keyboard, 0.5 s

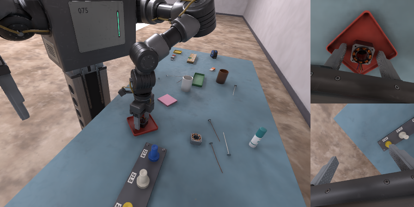R -230 160 134, 0 100 0, 70 0 71, 110. L -25 474 489, 0 100 0, 47 0 88, 66. Base. Camera 496, 4 61 79, 100 -7 0

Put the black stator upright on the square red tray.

L> d1 r85 z30
